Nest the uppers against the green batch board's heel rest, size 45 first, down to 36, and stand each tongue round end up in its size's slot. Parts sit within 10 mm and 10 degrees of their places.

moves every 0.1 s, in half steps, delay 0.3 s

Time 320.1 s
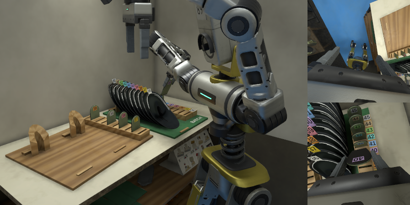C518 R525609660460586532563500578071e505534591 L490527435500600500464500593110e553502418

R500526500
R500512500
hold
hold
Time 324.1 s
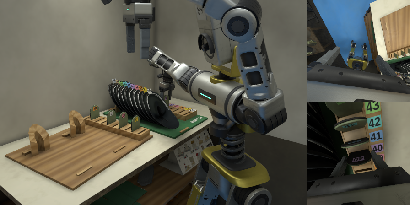C518 R522634665491599507563500577071e504552598 L490527435500600500464500593110e553502418

R501500498500500500510
R500500500500500500509
hold
R500500500
R500492500
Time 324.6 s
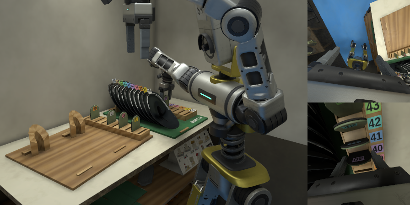C518 R522635665492599506563500577071e505553599 L490527435500600500464500593110e553502418

R498468499
R499442497
R497418497
R493404491500498500500
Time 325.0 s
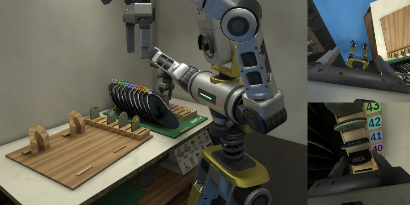C518 R521634666492599506563500577080e504553599 L490527435500600500464500593110e553502418

R484398482
R475406467
R460426448500498500500
R446450429500496500506
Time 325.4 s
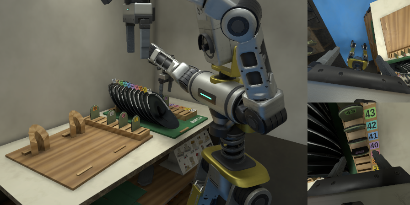C518 R521621665492599507563500577080e502547595 L490527435500600500464500593110e553502418

R436476417498496499500
R433492414498496499500
R432500411
R432502411498496499500
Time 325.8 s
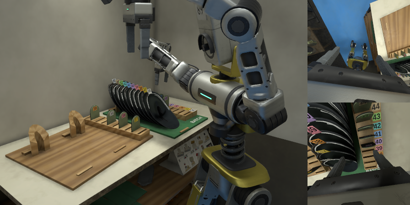C518 R513601654492599507562500579086e494537582 L490527435500600500464500593110e553502418

R432500411
R432500411497496501500
R432500411499496502500
R434504412500496500500
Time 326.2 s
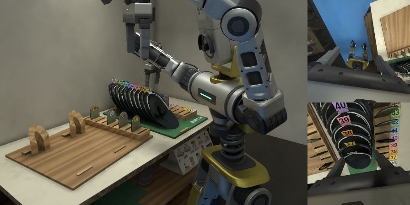C518 R498600635492599507560500580086e484533563 L490527435500600500464500593110e553502418

R434508412
R434520417498496499500
R437536420
R443552425499498502500
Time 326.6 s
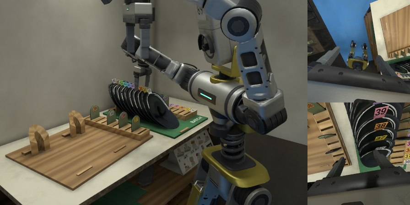C518 R483601616491599506557500582086e478532542 L490527435500600500464500593110e553502418

R445562430499496502500
R454562441
R466556457
R479546473
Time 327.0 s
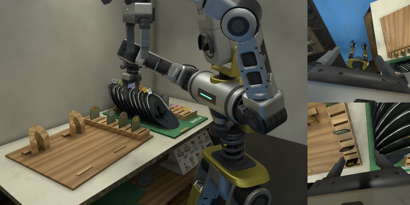C518 R471606600492599506556500583086e477538524 L490527435500600500464500593110e553502418

R489534484
R495520491500498500500
hold
hold
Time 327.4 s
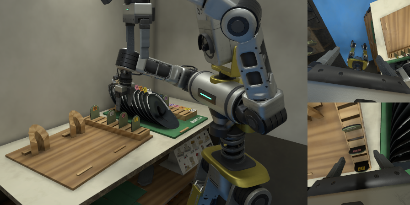C518 R462620588491599506555500584086e476544517 L490527435500600500464500593110e553502418

hold
hold
hold
hold
hold
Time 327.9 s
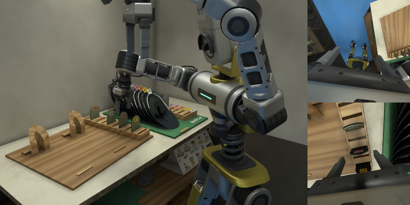C518 R462623587491599506554500584086e476546516 L490527435500600500464500593110e553502418

R499524502
R497546503
R497552503
R497546501
R497534501
R497520501
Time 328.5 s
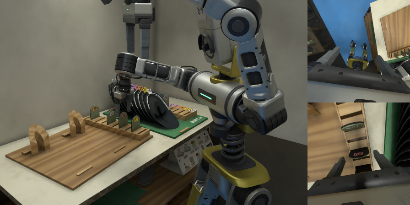C518 R461629588491599505554500584086e474548517 L490527435500600500464500593110e553502418

hold
R502502501
R502500501500502500460
R500500500500502500460
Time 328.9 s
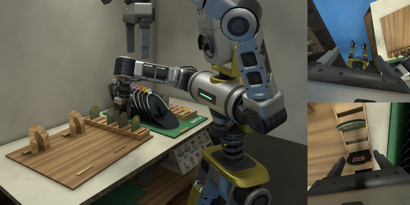C518 R461635588491599505554500584086e473552519 L490527435500600500464500593110e553502418

R500500500500500500460
R500500500500500500490
R500496500500500500490
R500476500500500500490
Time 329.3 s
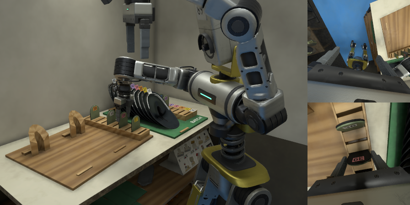C518 R461635588491599506554500584070e473552519 L490527435500600500464500593110e553502418

R500450500
R505424504
R511408509502500501500
R525406522503500503500
R538408534502502505500
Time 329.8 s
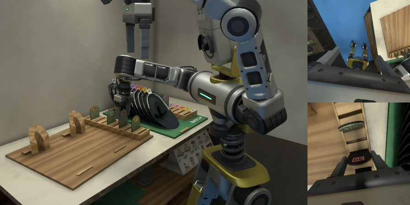C518 R461630588491599506555500584070e474550518 L490527435500600500464500593110e553502418

R547412542504502506500
R552416547506502507500e520446528
R554418547506502507500e522446534
R555420550506502507500
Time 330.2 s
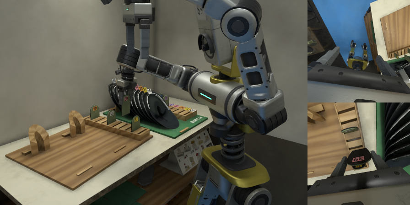C518 R466610592489599507555500584070e477539518 L490527434500600500464500593110e553502418

R562434558506504507500
R571452563508504508500
R575476568509504510500
R580496572509504510500
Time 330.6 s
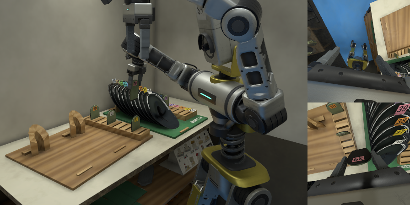C518 R477592603483598511556500583070e482528525 L490527435500600500464500593110e553502418

R581508575509504510500
R581512575509502510500
R580514572509502510500
R582514573509504510500
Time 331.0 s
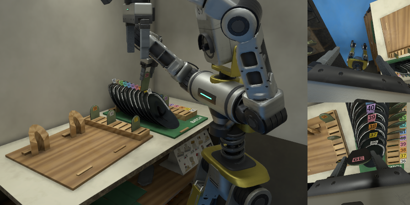C518 R493586617476596517559500581070e487520539 L490527434500600500464500593110e553502418

R582514573510504511500
R580516572509504510500
R575530568509504510500e539528591
R569550563507504509500e516560594
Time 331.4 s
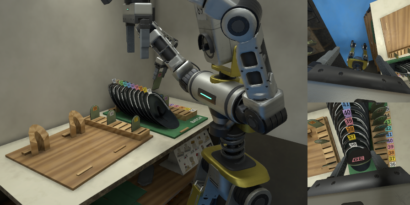C518 R511588633469592523560500580070e496515559 L490527435500600500464500593110e553502418

R555572550508504508500e505578589
R541588537507502505500e504580576
R528598525505502504500e506574561
R518600514e507570549
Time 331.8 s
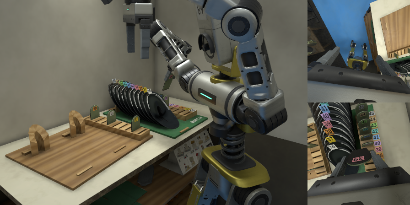C518 R527595648463588529562501578070e505521580 L490527434500600500464500593110e553502418

R509584508e503558534
R507564505e506540522
R504542502e507522514
R500526500
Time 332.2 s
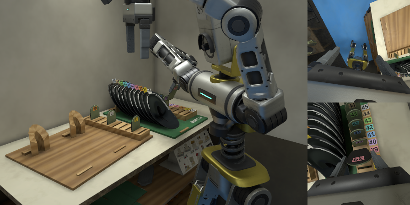C518 R534616654460586532563501578070e506538594 L490527435500600500464500593110e553502418

R500510500
hold
hold
hold
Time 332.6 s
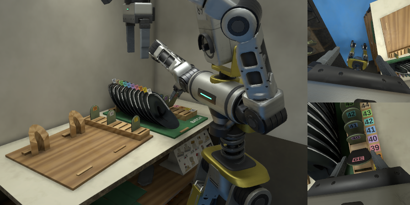C518 R535626655460586532563500578070e507544597 L490527435500600500464500593110e553502418

hold
hold
R500500500
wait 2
R501504498502500501500
R501508498
R503510499
R503508497
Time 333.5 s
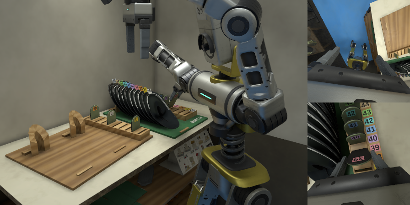C518 R535626654460586532563500578070e507544597 L490527435500600500464500593110e553502418

R507508494
R502506496497500497500
R497502501494500493500
R494500504491500490500
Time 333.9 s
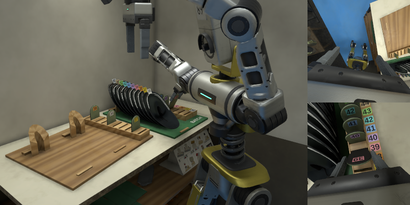C518 R535628654460586533563500578070e508545598 L490527435500600500464500593110e553502418

R496500505491500490500
R496502505491500490500
R495502507491500490500
R493502506492500488500
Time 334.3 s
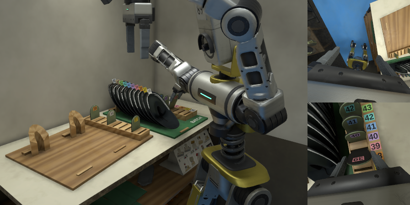C518 R535628654465589529563500578070e507544597 L490527434500600500464500593110e553502418

R493502506492500488500
R495502507491500490500
R496502505493500491500
R496504505493500491500
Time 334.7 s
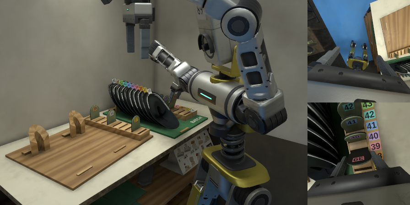C518 R533629655472593523563500577070e505544596 L490527435500600500464500593110e553502418

R494504504493500491500
R494506504493500491500
R496508505492500492500
R496508505492500492500
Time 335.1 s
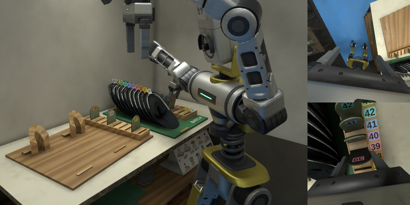C518 R532629656478596519563500577070e504545596 L490527435500600500464500593110e553502418

R495510502494500493500
R494508504494500493500
R497508503496500494500
R498510504495500496500
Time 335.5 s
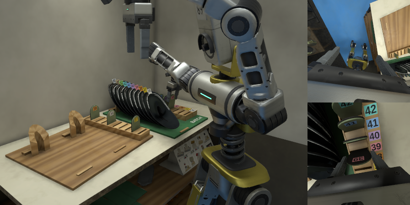C518 R531631657485598513563500577070e503547596 L490527435500600500464500593110e553502418

R498510506495500496500
R497510503497500497500
R495510502498500495500
R496510500498500495500
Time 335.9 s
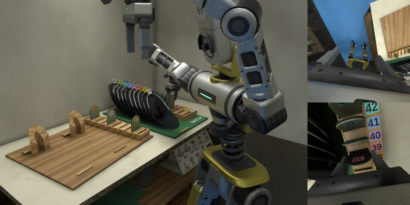C518 R531633658489599509563500577070e503548596 L490527434500600500464500593110e553502418

R497508501497500497500
hold
hold
R500500500500500500510
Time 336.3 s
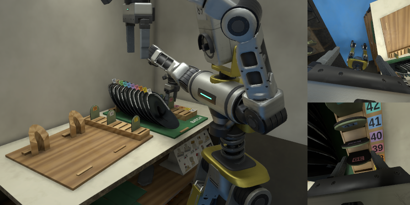C518 R530635658492599507563499577070e503550597 L490527434500600500464500593110e553502418

R500500500500500500509
hold
R500486500
R500462500
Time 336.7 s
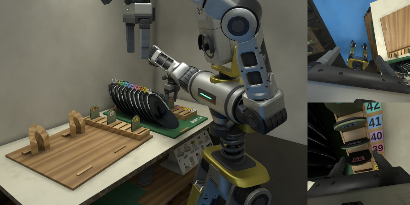C518 R530635659492600506563500577080e503550597 L490527435500600500464500593110e553502418

R496436498
R493416497
R483404495
R472400490500498500500
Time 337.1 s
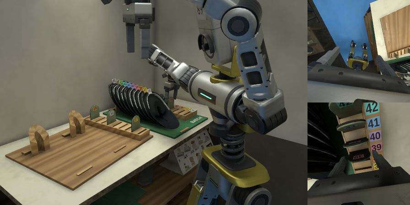C518 R530630659492600506563500577079e503549596 L490527435500600500464500593110e553502418

R455410483
R437424475501498503506
R420448469501498503500
R406474466501498503500
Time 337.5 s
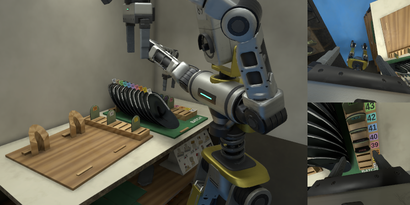C518 R525609657492599507563499578079e499542590 L490527435500600500464500593110e553502418

R399490462501496503500
R399494461
R399496461501496503500
R399498462
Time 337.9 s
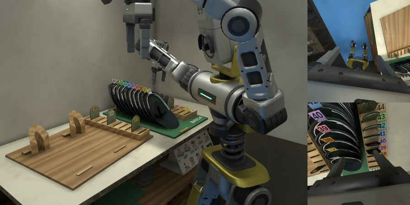C518 R507600650490599508562500579085e491536579 L490527434500600500464500593110e553502418

R397498462501498503500
R397498462501496503500
R398498460500496504500
R399500461500498504500
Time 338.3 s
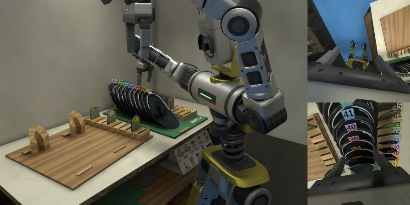C518 R485599642489599509560500580085e484535567 L490527435500600500464500593110e553502418

R399502462503498503500
R399504462503496503500
R399514462
R402528464501498503500
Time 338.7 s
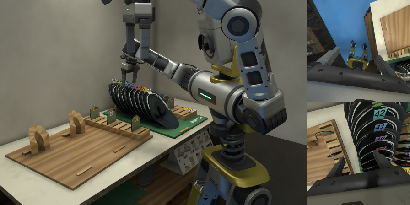C518 R463599633487599509558500581085e479537557 L490527435500600500464500593110e553502418

R409542465501498503500
R410550465501496503500
R414554467501496503500
R419556471503498503500
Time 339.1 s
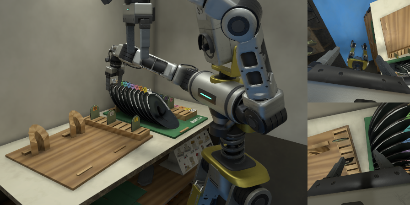C518 R442604625485598510557500582085e475543552 L490527435500600500464500593110e553502418

R434554476
R453548482501498503500
R474538491
R486526496
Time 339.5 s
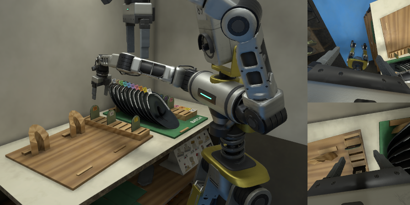C518 R423615618483598511555500584085e472553551 L490527435500600500464500593110e553502418

R493514497
R496504498
hold
hold
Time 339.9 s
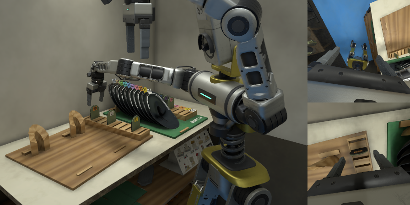C518 R418623616483598511554500584085e471559552 L490527435500600500464500593110e553502418

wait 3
R497524503
R494546504
R496554505
R496544505
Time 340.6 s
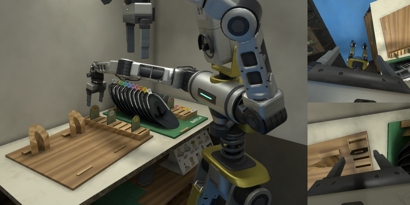C518 R418623616482598511554500584085e471560552 L490527435500600500464500593110e553502418

R497530501
R497518501
R499510502
R500504500
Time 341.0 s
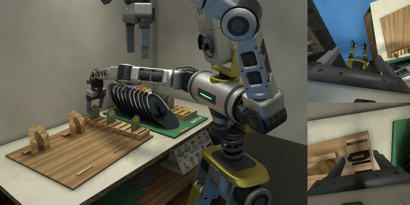C518 R417633617483598511554500584085e471566555 L490527435500600500464500593110e553502418

hold
R498500499500500500460
R500500500500500500460
R500500500500500500460
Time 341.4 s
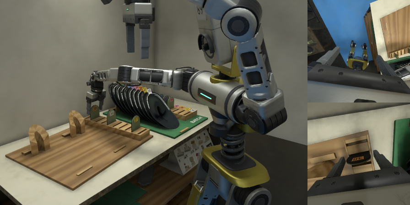C518 R417636617483598512554500584085e471567556 L490527435500600500464500593110e553502418

R500500500500500500490
R500496500500500500490
R502476501500500500490
R500452500
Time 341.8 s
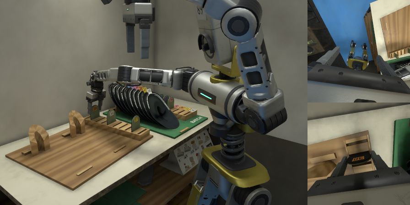C518 R417635617482598512554500584069e471567555 L490527435500600500464500593110e553502418

R506428501
R515414505
R534410508501502503500
R554414512503502503500
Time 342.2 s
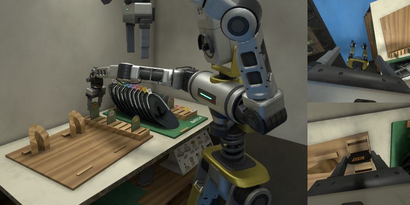C518 R417628617482598512554500584069e471564555 L490527435500600500464500593110e553502418

R567418516505502504500
R573424519505502504500
R575428517504502506500
R577428518504502506500
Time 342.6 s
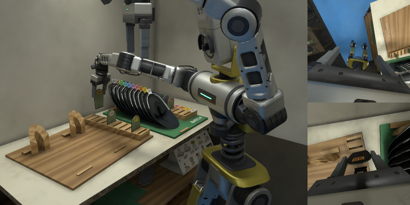C518 R425609619480597513555500583069e472552550 L490527435500600500464500593110e553502418

R576428520505502504500
R576430520505502504500
R584442521504502506500
R593458523506502507500
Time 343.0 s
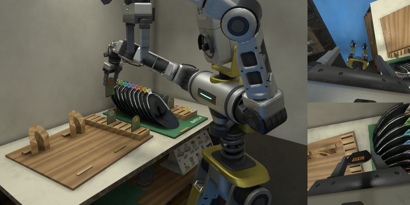C518 R442593623475595517556500583069e476539545 L490527435500600500464500593110e553502418

R599476523506502507500
R601492524506502507500
R602500527506502507500
R602502527506504507500
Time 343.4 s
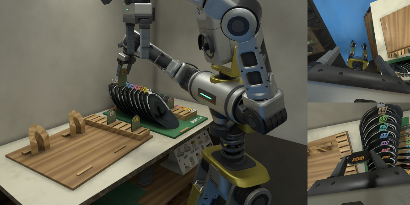C518 R460582628471593521557500582069e481528544 L490527435500600500464500593110e553502418

R603502525506504507500
R604502526508502508500
R604502526508502508500
R603506525506504507500
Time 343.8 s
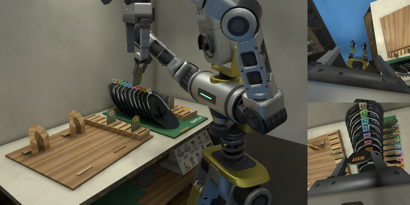C518 R480582632466591525559500581069e487521548 L490527435500600500464500593110e553502418

R601512524506504507500
R600522526506502507500
R596536524506502507500e541504570
R591548522506504507500e520532579
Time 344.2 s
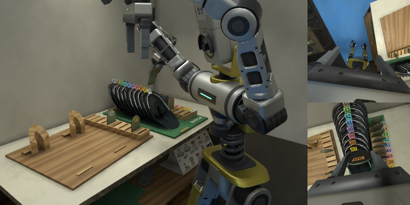C518 R502582638461587530560500580069e496515558 L490527435500600500464500593110e553502418

R583558521506504507500e506560587
R576568520504502506500e503578593
R566580518505502504500e510584587
R555588515505502504500e515584576
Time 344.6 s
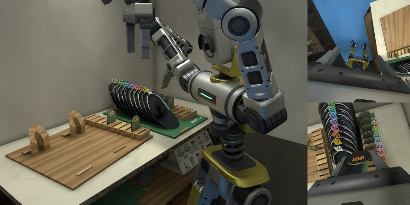C518 R525591644457583534562500578069e504516573 L490527435500600500464500593110e553502418

R542592509e520580563
R532592507501500503500e519578552
R520578504e515564537
R512558503e512540523
